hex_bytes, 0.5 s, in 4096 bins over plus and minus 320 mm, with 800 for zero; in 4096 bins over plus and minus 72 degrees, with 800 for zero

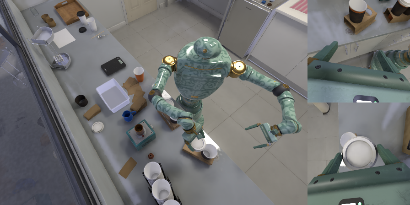R 210 927 247, 42 83 -38, -70 2 -72, 97. L 571 1010 295, -76 64 -10, -13 0 99, 110. Base. Camera 1199, -4 87 49, 100 5 0

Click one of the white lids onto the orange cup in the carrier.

86C6EEABB7878078B835D7FE7FE800800800800000800800800
